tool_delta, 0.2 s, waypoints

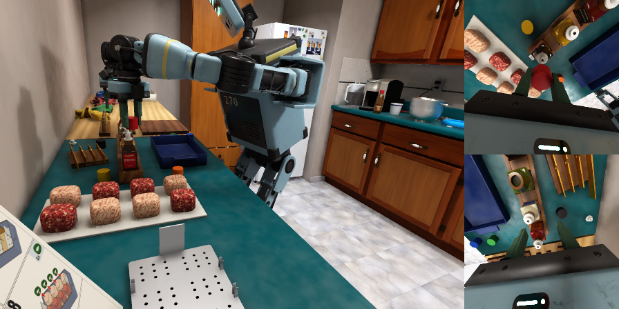R -466 188 1073, -2 100 1, -92 -2 -40, 58. L -295 184 778, 0 100 1, 50 -1 86, 36. Base. Camera 378, 2 32 95, 100 -7 0

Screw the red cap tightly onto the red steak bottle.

R500500500500501500500 L501498509501500501494 B500500500
